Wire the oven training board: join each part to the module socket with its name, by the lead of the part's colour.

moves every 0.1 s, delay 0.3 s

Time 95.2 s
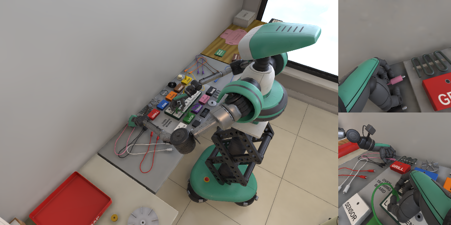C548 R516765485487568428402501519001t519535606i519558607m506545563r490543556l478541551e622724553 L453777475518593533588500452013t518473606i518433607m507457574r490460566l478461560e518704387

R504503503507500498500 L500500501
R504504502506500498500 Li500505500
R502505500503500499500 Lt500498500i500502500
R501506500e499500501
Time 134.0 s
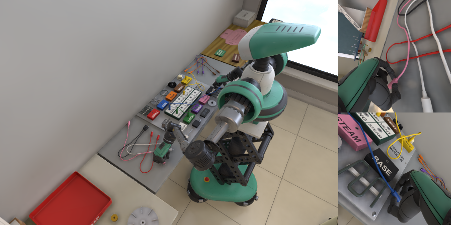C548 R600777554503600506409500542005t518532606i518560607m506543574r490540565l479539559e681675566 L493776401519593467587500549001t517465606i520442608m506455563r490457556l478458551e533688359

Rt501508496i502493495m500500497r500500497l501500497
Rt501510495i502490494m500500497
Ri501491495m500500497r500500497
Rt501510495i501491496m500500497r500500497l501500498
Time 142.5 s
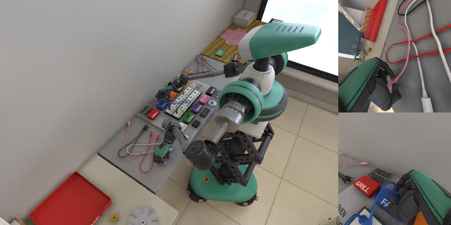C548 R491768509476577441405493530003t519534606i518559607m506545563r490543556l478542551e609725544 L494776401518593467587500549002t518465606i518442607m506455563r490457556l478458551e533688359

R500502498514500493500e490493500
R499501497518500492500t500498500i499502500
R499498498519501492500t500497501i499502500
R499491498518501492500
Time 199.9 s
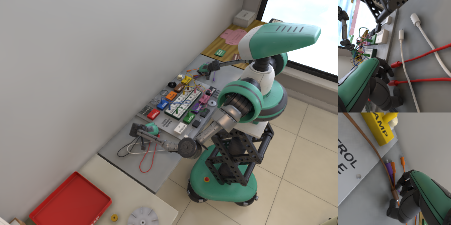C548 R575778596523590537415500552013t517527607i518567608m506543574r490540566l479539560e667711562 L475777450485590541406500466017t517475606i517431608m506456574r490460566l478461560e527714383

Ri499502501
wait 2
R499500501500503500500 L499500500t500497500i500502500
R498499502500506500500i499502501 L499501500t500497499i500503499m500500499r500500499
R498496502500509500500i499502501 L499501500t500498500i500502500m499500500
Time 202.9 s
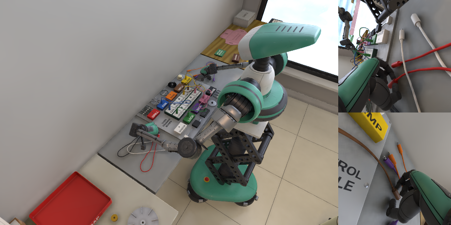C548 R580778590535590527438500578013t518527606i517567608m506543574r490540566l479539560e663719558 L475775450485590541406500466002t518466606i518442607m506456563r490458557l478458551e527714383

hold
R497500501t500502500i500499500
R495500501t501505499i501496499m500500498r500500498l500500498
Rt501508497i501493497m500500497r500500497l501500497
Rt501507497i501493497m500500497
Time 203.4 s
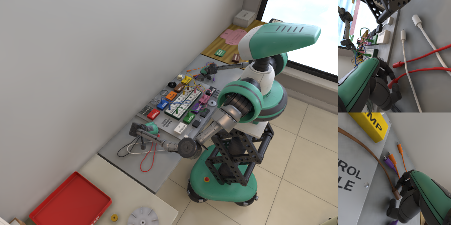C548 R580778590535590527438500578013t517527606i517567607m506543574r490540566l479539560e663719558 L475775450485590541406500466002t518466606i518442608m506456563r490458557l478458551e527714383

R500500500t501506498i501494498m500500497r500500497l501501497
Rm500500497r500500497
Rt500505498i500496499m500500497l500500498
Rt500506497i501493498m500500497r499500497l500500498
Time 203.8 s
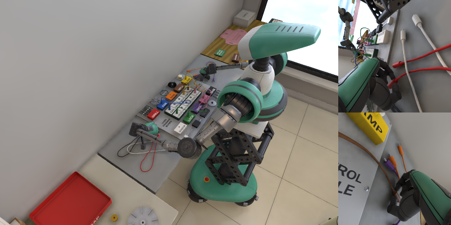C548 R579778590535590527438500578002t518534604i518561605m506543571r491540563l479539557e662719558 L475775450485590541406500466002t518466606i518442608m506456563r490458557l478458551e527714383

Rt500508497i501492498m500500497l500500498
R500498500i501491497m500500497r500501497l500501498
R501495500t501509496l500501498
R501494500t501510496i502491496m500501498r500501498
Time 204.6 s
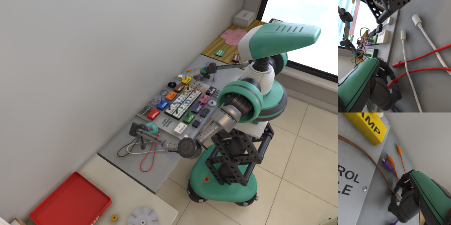C548 R579777590535590527438500578002t518535606i519560607m506544564r490541557l478541552e662719558 L475775450485590541406500466002t518466606i518442608m506456563r490458557l478458551e527714383

R500500500
R500503500
R500505500t500508496i501492496e499498501
Rt500503499i500497499e500498502
Rt500499500i500501500
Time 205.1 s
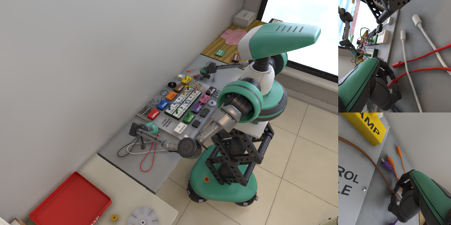C548 R579777590535590527438500578002t518535606i519560607m506545562r490542556l478542551e662719558 L475775450485590541406500466002t518466606i518442608m506456563r490458557l478458551e527714383

Rt500498500
Rt500497501i500502500
Rt501497502i500503500
Rt501497500i500503500
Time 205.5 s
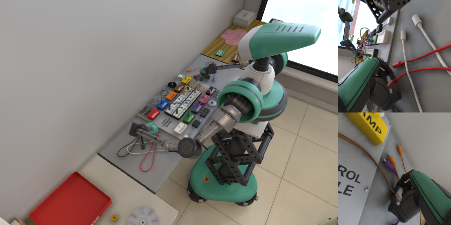C548 R579778590535590527438500578002t518535606i518560607m506545562r490542556l478542551e662719559 L475775450485590541406500466002t518466606i518442608m506456563r490458557l478458551e527714383

Rt500497499m500499502r500499502l500499501
Lt499497500i501506497m500499500r499499499
Ri499501500m500499505l500499504
Rm500499507r500499506
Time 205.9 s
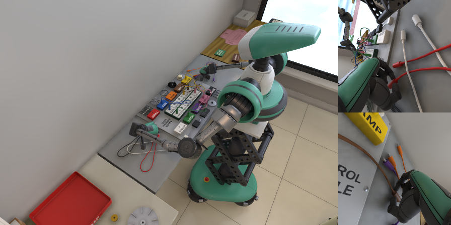C548 R579778590535590527438500578007t518532607i518563607m506545562r490542556l478542551e662718559 L475775450485590541406500466002t518466606i518442608m506456563r490458557l478458551e527714383

Rt499499500m500499507
R500500500499500501500m500500505l501498503 Lt500495498i501505497
R501502501496500505500m500500503r500500502l501499503
R502503501494500508500m500500502r500500502l501499503
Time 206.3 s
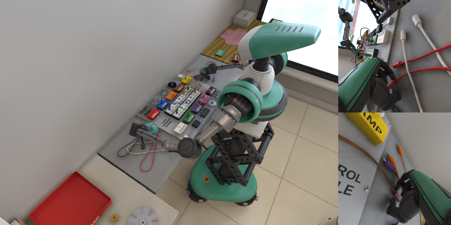C548 R579778590535590527438500578009t518530606i518565607m506543569r490540561l478540555e662719559 L475775450485590541406500466003t517467607i518442607m506455563r489457556l478458551e527714383

R501503501495500506500i500500501r500500502
R501502500497500503500l500500501
hold
Rt500502500i500498501
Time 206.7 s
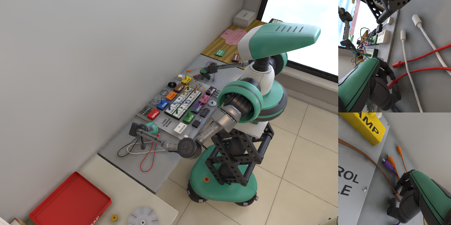C548 R579779590528593523438500578010t517529606i518565607m506543573r490540565l479539559e665716559 L475775450485590541406500466003t517467607i518442607m506455563r489457556l478458551e527714383

Ri500499500
Rt501506498i501495498m500500498r500500498l501501499
Rt501509496i501491496m500500497r500500497l501500497
Rt501509496i501491496m500500497r500500497l501500497
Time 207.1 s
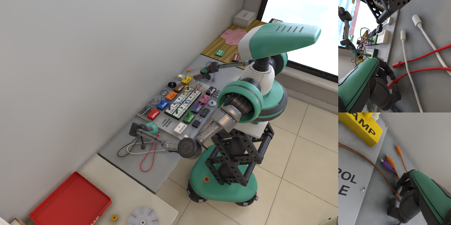C548 R579779590526594521438500578009t517530606i518564607m506543574r490540566l478539559e666716559 L475775450485590541406500466003t517467607i518442607m506455563r489457556l478458551e527714383

R500501499t501506499i501495499m500500497r500500497
Rt501504499m500500497r500500497l501500498
Rt501505498i501494499m500500497r500500497l500500498
Rt500506497i501493497m500500497r500500497l500500498
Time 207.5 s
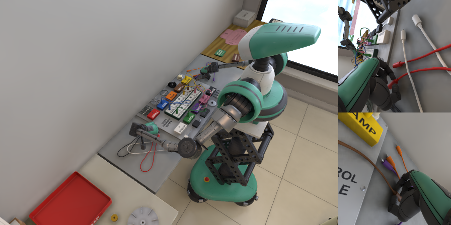C548 R579779590527594521438500578001t518535604i518560605m506543571r490540563l479539557e666716559 L475775450485590541406500466003t517467607i518442607m506455563r489457556l478458551e527714383

Rm500500497r500501497l500501498
Rt501509496i502491496m500500497l500501498
R501498500m500501498r500501498
R501495500m500501498l500501499
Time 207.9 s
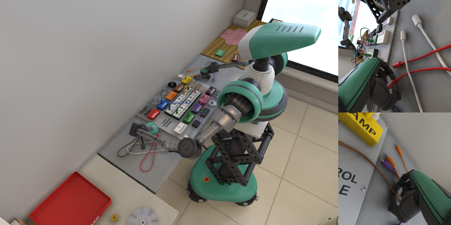C548 R579779590527594521438500578001t518536605i518560606m506543567r490540560l479539554e666716559 L475775450485590541406500466003t517467607i518442607m506455563r489457556l478458551e527714383

Rt501507497i501492497m500501499r500501499l500501499
Rt500504499i500495499m500501499
Rt500503499i500497499r499501499l500501499
R500499500r499501499
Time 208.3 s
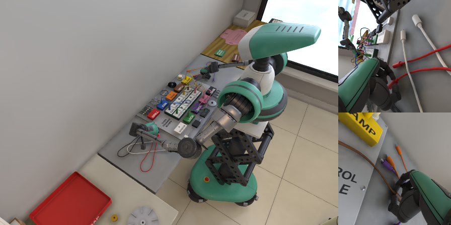C548 R579778590527594521438500578001t518536605i519559606m506544564r490541557l479540552e666716559 L475775450485590541406500466003t517467607i518442607m506455563r489457556l478458551e527714383

hold
R498493497t501505497i501495497
R494481493499500502500t501506497i501494497r500501500
R490468489497499506500t501507497i501493497
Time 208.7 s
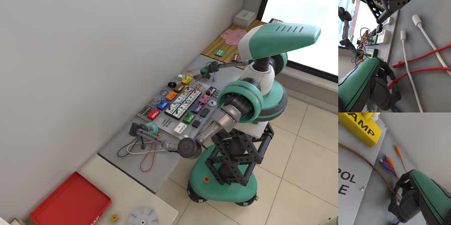C548 R579778590527594521438500578002t518535606i519559607m506545563r490542556l478542551e666716559 L475775450485590541406500466003t517467607i518442607m506455563r489457556l478458551e527714383

R488459487494498512500
R485455484491498516500
R482454483490498518500i501493496 Lt501495498i501504498
R478460482489497518500t501509495i501491495
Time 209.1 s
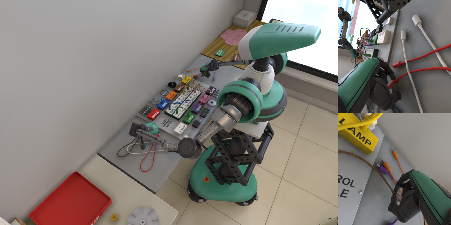C548 R577771588523595520438499578002t518535606i519559607m506545563r490543556l478542551e666714560 L475775450485590541406500466003t517467607i518442607m506455563r489457556l478458551e527714383

R476470482489497517500t501508496i501492496e503493502
R473480482489496517500t501509496i501491496
R469486482489496517500t501507497i501494497
R466491481488496516500i501493496
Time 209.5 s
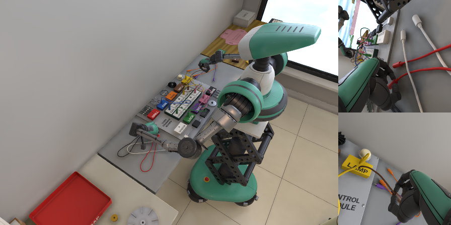C548 R567752580497600506436493576002t518535606i519559607m506545563r490543556l478542551e671708562 L475775450485590541406500466003t518466607i519442608m506455563r489457556l478458551e527714383

R463492479488496516500i501494497
R461493476488495515500
R458495473487495515500t501509496i502492496
R456496472486495513500t501510495i502491495
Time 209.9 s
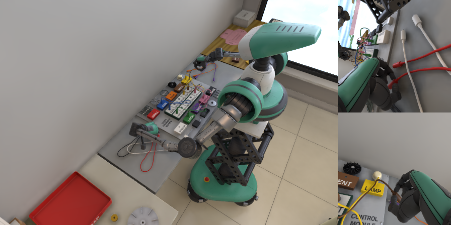C548 R556747573477597492434490574002t518535606i518559607m506545563r490543556l478542551e668712561 L475775450485590541406500466003t518466607i519442608m506455563r489457556l478458551e527714383

R454497470485495512500t501512494i502489494
R456502471485495511500t501513493i502488493
R461512474484495511500t501515492i502486492
R469524479484496510500i502486491
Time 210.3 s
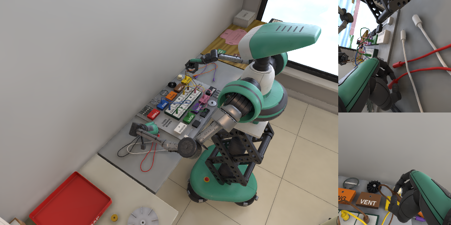C548 R538744562459587473431490572001t518535606i519559607m506545563r490543556l478542551e659721557 L475775450485590541406500466003t518466607i519442608m506455563r489457556l478458551e527714383

R479533486483496509500i500486491
R489534493486497507500t504514492
R497528498491499504500
R501519500496500502500
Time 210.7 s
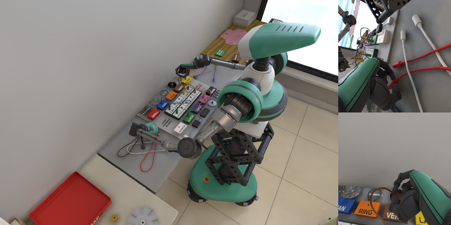C548 R520749550449570450427495568000t516537605i520559608m506545563r490543556l478542551e646730550 L475775450485590541406500466003t518466606i519442608m506455563r489457556l478458551e527714383

Rt502510495i502489494
Rt501505497i501493496r500500499
hold
R500500501
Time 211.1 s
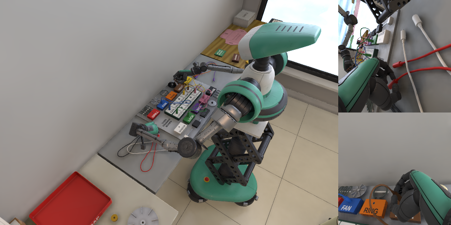C548 R518759549446561441425498567001t518536606i518559607m506545563r490543556l478542551e646731549 L475775450485590541406500466003t518466606i519442608m506455563r489457556l478458551e527714383

Rt501506498i501494497
R500503501i501495497
R501506500t501505498
R501508501
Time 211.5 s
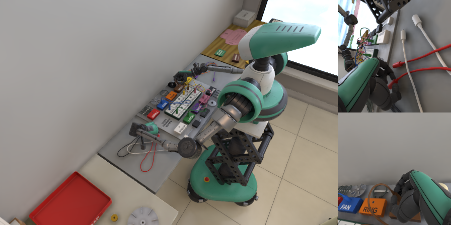C548 R518759549446561442426498567002t518535606i518558607m506545563r490543555l478542551e646731549 L475775450485590541406500466003t518466606i519442608m506455563r489457556l478458551e527714383

R501507501i501495497
R501504501t500505498
hold
Ri501496498
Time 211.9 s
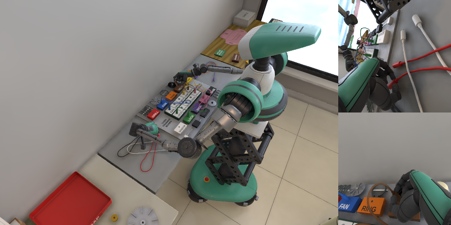C548 R518761549446561442426498567002t518535606i518559607m506545563r490543555l478542551e646731549 L475775450485590541406500466003t518466606i519442608m506455563r489457556l478458551e527714383

hold
Rt501504499
R500500500
R500501500
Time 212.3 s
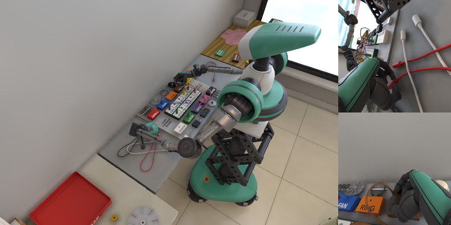C548 R518762549446561442426499567002t518535606i518559607m506545563r490543555l478542551e646731549 L475775450485590541406500466003t518466606i519442608m506455563r489457556l478458551e527714383

R499502500
R498504500
R497505500
R498505500
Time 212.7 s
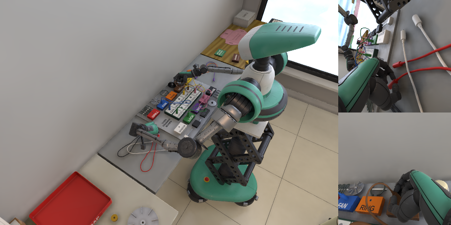C548 R518762549446561442426499567002t518535606i519559607m506545563r490543555l478542551e646731548 L475775450485590541406500466003t518466606i519442608m506455563r489457556l478458551e527714383

R499504500
R501503501
R503502503
R505501504t500506497i501495497
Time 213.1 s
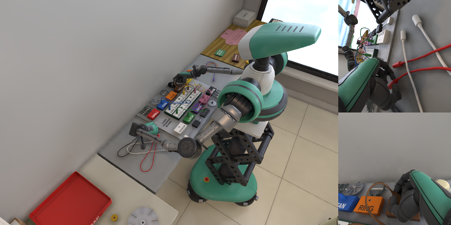C548 R517764549446561442426498567002t519535606i519559607m506545563r490543555l478542551e645732548 L475775450485590541406500466003t518466606i519442608m506455563r489457556l478458551e527714383

R506501505t499507497i501494497
R507502505t499508496i501493496
R506502505i501491495
Rt500510495
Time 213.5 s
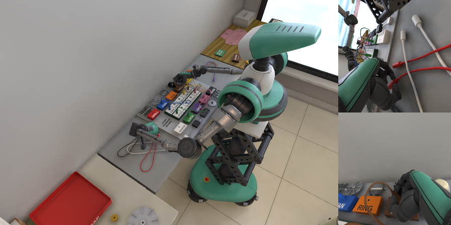C548 R518764550446561442426498567002t519535606i519559607m506545563r490543555l478542551e646731549 L475775450485590541406500466003t518466606i519442608m506455563r489457556l478458551e527714383

Ri502490494
hold
hold
R502502500504500496500
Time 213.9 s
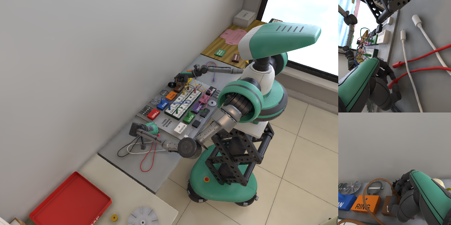C548 R520764552446561442426498567002t519535606i518559607m506545563r490543555l478542551e647731549 L475775450485590541406500466003t518466606i519442608m506455563r489457556l478458551e527714383

R503502500508500493500
R502503500507500494500
R501505500
R500506499
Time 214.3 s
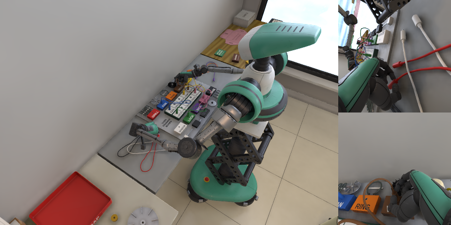C548 R520764552447563443426498567002t519535606i518559607m506545563r490543555l478542551e647731549 L475775450485590541406500466003t518466606i519442608m506455563r489457556l478458551e527714383

hold
R501505500
hold
hold
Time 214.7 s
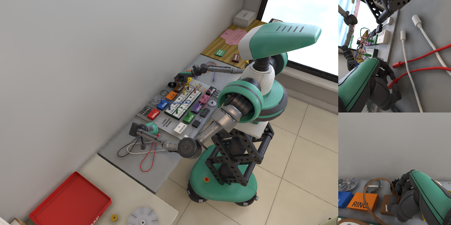C548 R520765552450568447425498567002t520535606i518559607m506545563r490543555l478542551e646731549 L475775450485590541406500466003t518466606i519442608m506455563r489457556l478458551e527714383

Rt499505498i501495498 Lt502496498
R502503499501500498500t499500500i500499500
R501503499505500494500t500499500i500501500
R500501499510500490500t500498501i500502500
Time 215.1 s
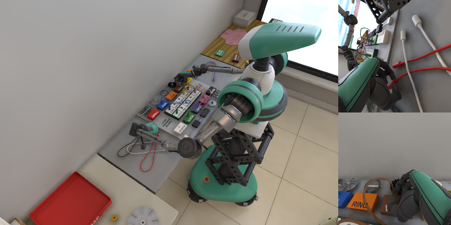C548 R520765552450568447425498567002t520535606i518559607m506545563r490543555l478542551e646731549 L475775450485590541406500466003t518466606i519442608m506455563r489457556l478458551e527714383

R499500499514500487500t500498500e487498504
R499497499515500486500
R499493500515500486500
R499489500514500487500
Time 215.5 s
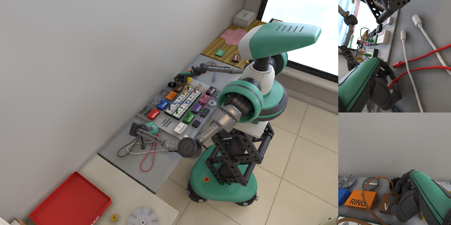C548 R520766552456575451425499566004t520534606i518561607m506545563r490543555l478542551e645731549 L475775450485590541406500466003t519466606i519442608m506455563r489457556l478458551e527714383

R500485500514500487500t500499500m500499502r500499501l500499501
R500483500514501487500t499499500i500501500m500499505r500499502
R499488499512500490500m500500506r500498506l501498505 Lt500495498i501505497
R500495499508500493500t498499500m500500506r500499504l501499504
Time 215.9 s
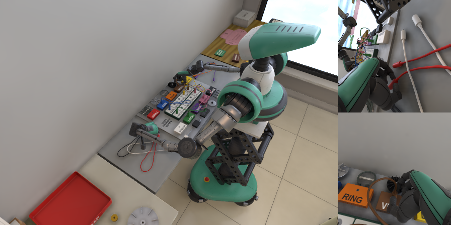C548 R521765552472590468425500566006t520532606i518562607m506545563r490543555l478542551e638730551 L475775450485590541406500466003t519466606i519442608m506455563r489457556l478458551e527714383

R500499500m500500506r500498504l501499506
Rr500498503
Rm500500503r500499503l500499503
Rr500500502l500500502
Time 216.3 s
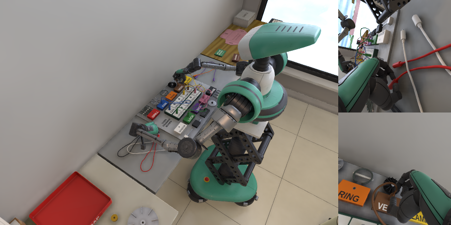C548 R521760553486598484426500567007t518531606i518563607m506544570r490541561l478540555e631728552 L475775450485590541406500466003t519466606i519442607m506455563r489457556l478458551e527714383

Rr500500502
R500500499502500498500r500501502
R498501498506500495500t500503499i500497499m500500499r500501501l501500499
R496501497509500492500t500502501i500499501m500500501r500501501l501500500
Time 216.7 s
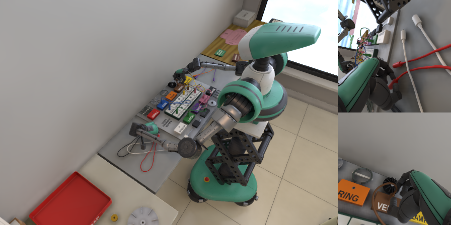C548 R521760553486598484426500567007t517531606i518563607m506544574r490539564l478539559e631728552 L475775450485590541406500466003t519466606i519442607m506455563r489457556l478458551e527714383

R497501498510500491500t500504501i500496501m500500501
R499502499508500493500i500496501
R501504500t500503500
R502505500t500501498i500498498m500500499
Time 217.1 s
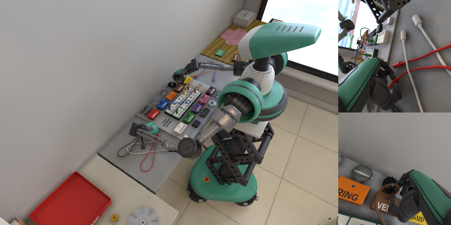C548 R520761552494600492426500567004t518533606i518561608m506544574r490540566l479539559e627727552 L475775450485590541406500466003t519466606i519442607m506455563r489457556l478458551e527714383

R504505501t500505496i501494496m500500497r500500497l500500498
R504505501t501508495i502491495l500500497
R502507501t501508496m500500497r500500497
R501510500i501492496m500500497r500500497l501500497
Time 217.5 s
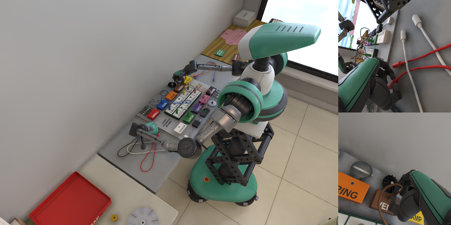C548 R521762553498600498426500567000t518536606i519557607m506544574r490540566l479539560e624727551 L475775450485590541406500466003t519466606i519442607m506455563r489457556l478458551e527714383

R501512500i501492497m500500497r500500497
R501513500t501507497m500500497r500500497l501501498
Rm500500497r500500497l500500498 Lt499495499
Ri501493498m500500497l500500498
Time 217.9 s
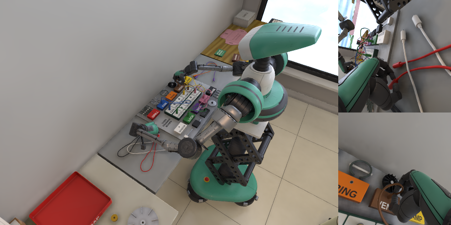C548 R521763553497600498426499567000t518537604i519556606m507544569r490540561l479539555e625727551 L475775450485590541406500466003t519466606i519442607m506455563r489457556l478458551e527714383

Rt501507498m500500497r500501498l500500498
Rm500500497l500501498
Rt501506498 L499498500t500494497i501507496
R502505499t500502500i500498499m500500501r500500501l500500501 L499490500t500493497i501508496
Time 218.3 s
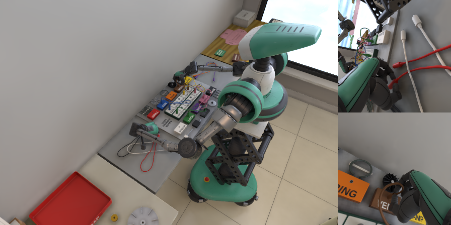C548 R521764553497600498426499567000t517537604i519556606m507544566r491540558l479540553e625727551 L475775450485590541406500466003t518466607i519442608m506455563r489457556l478458551e527714383

R502502499t500495502i499507501m500500506r499500504l501499505 L499480500501500500500
R503500501t499488502i498512502m500498508r500499504l500499504 L499473500503499502500t500493497e501488485
R505497504t500494503i499505503m500500505r500499507 L499468498507498505500
R506489507t500493501i499506501m500501505l500500502 L499465496511496507500t501492496i502508495
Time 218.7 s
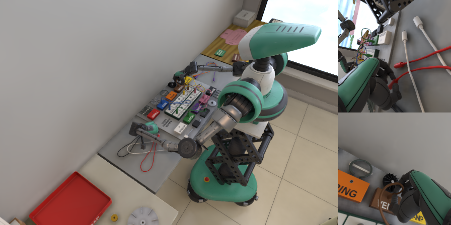C548 R521764553498600498426500567000t517537604i519557605m507544566r490541559l479540554e625727551 L475771450485590542406500466003t518466607i518442608m506455563r489457556l478458551e526713382

R508481508t500497500 L499461495514495508500
R510471512l500500502 L497454495515495509500t501490496i502510494
R513464515501498502500i500501500l500500502e511487516 L495448495515494509500t501489495i502511493
R514463517503494505500 L495444494513494508500t500487494i502513492
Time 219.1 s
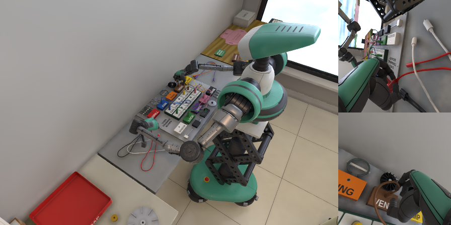C548 R523762555498600498426500567012t517528606i517566608m507544573r490540566l479539557e626727552 L474760449477584550407497462002t518466607i519442608m506455563r489457556l478458551e528708374

R513467515505490508500 L496443494512494507500t501486492i502514490
R509477510506488510500 L496443494511495506500t501485491i501516489
R505487506507487511500 L496443494510494506500
R502495503508486511500 L495443493510494505500e512502492
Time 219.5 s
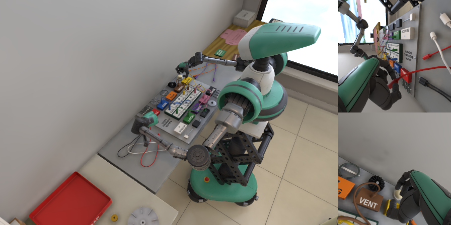C548 R529747561492600501421493561015t517526606i517568608m507544574r490540566l478539559e634722559 L472735447462567563412494453002t518465606i519442608m506455563r489457556l478458551e535697360

R500498502509485511500 L496442493510493505500t501485492e510505495
R499500502510486511500 L496442493509493505500e508507498
R499500502510486511500 L497442493508493506500e506506499
R499500502510486511500 L498442492508492506500e503504500
